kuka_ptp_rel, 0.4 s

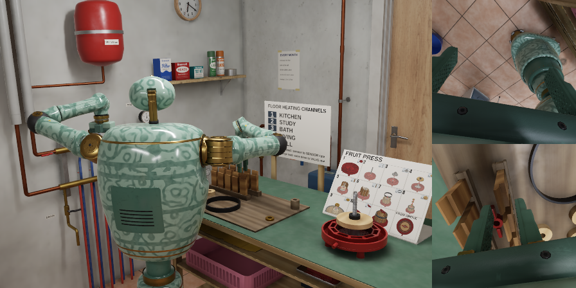R joints 87 41 -77 87 -138 120 128, 530 -249 159, 0 0 -100, -82 57 0, 28. L joints 156 73 -132 117 153 -122 81, 361 376 295, 0 0 -100, 0 -100 0, 110. Torso joints 383. Base. Camera -1390 -565 714, 95 22 -21, 22 -98 -3

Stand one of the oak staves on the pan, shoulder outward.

R: PTP_REL {A1 -2.95, A2 0.28, A3 0.38, A4 -0.13, A5 -0.51, A6 -2.73, A7 0.86}
